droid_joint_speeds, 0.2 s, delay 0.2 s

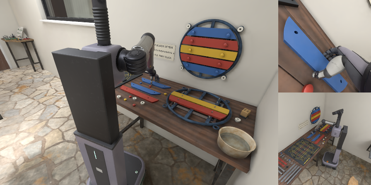R joints 107 -9 5 78 69 18 -49, 601 -94 17, 0 0 -100, 96 -27 0, 63, tips 13 1 104, 17 76 105, 4 77 105, -10 78 102. Torso joints 833. Base. Camera -509 -429 594, 79 35 -51, 40 -92 0

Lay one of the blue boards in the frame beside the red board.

[0.00, 0.01, 0.00, 0.00, -0.02, 0.00, 0.01, 0.49, 0.000, 0.016, 0.000, 0.000, -0.013, 0.000, 0.000, 0.000, 0.000, 0.000, -0.022, 0.000, 0.000, 0.000, 0.000, 0.00]
